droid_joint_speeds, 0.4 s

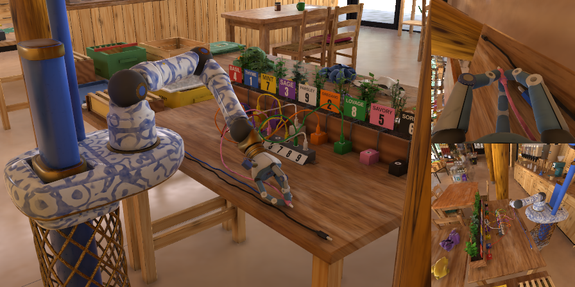R joints -25 85 -59 127 -19 -11 -60, 327 -375 847, -5 -83 -56, 5 56 -83, 6, tips 0 -13 144, 10 5 145, -8 4 145. Torso joints 577. Base. Camera -482 -1248 1505, 52 77 -38, 82 -57 -4

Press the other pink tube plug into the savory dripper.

[0.44, -0.91, 0.06, 0.06, -0.62, 0.10, -0.30, 0.74, 0.000, 0.000, 0.000, 0.000, 0.000, 0.000, 0.000, 0.000, 0.000, 0.000, 0.000, 0.000, 0.000]
